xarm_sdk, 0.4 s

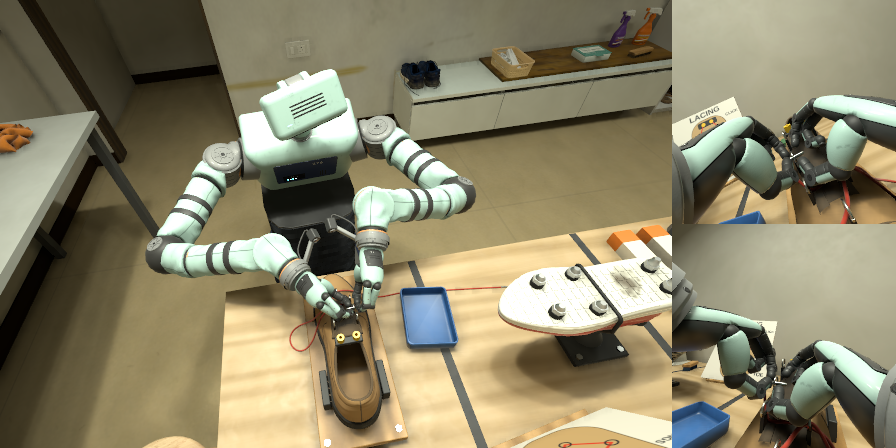R 722 13 116, 43 75 -51, 83 -10 55, 7, tips 15 26 91, 15 53 92, 5 37 62. L 721 24 116, 44 -39 -81, -89 -7 -45, 0, tips 15 -32 90, 16 -43 92, 5 -36 57. Base. Camera 1032 -52 705, -67 10 -74, 21 98 -6
right.set_servo_cartesian([722.0, 13.0, 115.8, 133.0, -41.5, 118.7])
right.set_gripper_position(69)
right.move_thumb(14.6, 26.0, 90.7)
right.move_index(14.6, 53.4, 92.0)
right.move_middle(5.4, 36.8, 62.3)
left.set_servo_cartesian([721.0, 24.2, 115.6, -151.1, -22.4, -97.1])
left.set_gripper_position(0)
left.move_thumb(14.7, -31.5, 90.3)
left.move_index(16.0, -43.2, 91.8)
left.move_middle(5.3, -36.5, 56.7)
base.move(0.0, 0.0, 0.0)

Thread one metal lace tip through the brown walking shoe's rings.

right.set_servo_cartesian([722.1, 12.9, 115.3, 132.9, -41.6, 118.7])
right.set_gripper_position(0)
right.move_thumb(14.6, 30.0, 90.7)
right.move_index(15.6, 47.4, 92.0)
right.move_middle(5.7, 36.3, 62.2)
left.set_servo_cartesian([721.1, 24.3, 116.1, -151.1, -22.5, -97.1])
left.move_thumb(15.3, -34.3, 89.1)
left.move_index(16.8, -40.3, 90.0)
left.move_middle(5.2, -36.6, 56.9)
base.move(0.1, 0.1, 0.0)
